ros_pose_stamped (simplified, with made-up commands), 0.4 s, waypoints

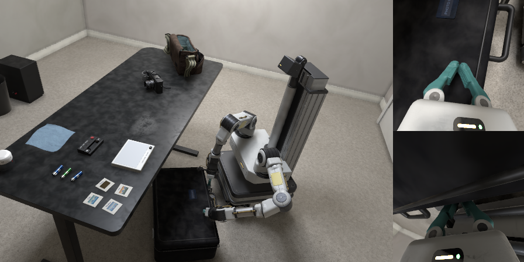R 315 12 139, 11 32 -94, -30 -89 -34, 0. L 403 256 193, 21 -66 -72, -94 5 -33, 0. Camera 816 1238 1578, -23 -76 -61, -97 21 10
right_pose: {position: {x: 0.3153, y: 0.0118, z: 0.1390}, orientation: {x: -0.972, y: 0.161, z: -0.026, w: 0.171}}
right_gripper: {position: 0.0000}
left_pose: {position: {x: 0.4035, y: 0.2563, z: 0.1933}, orientation: {x: 0.594, y: -0.712, z: 0.347, w: 0.139}}
left_gripper: {position: 0.0000}

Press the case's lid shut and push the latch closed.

right_pose: {position: {x: 0.3063, y: -0.0042, z: 0.1787}, orientation: {x: -0.972, y: 0.161, z: -0.025, w: 0.170}}
right_gripper: {position: 0.0400}
left_pose: {position: {x: 0.3988, y: 0.2674, z: 0.2503}, orientation: {x: 0.594, y: -0.714, z: 0.345, w: 0.137}}
left_gripper: {position: 0.0400}
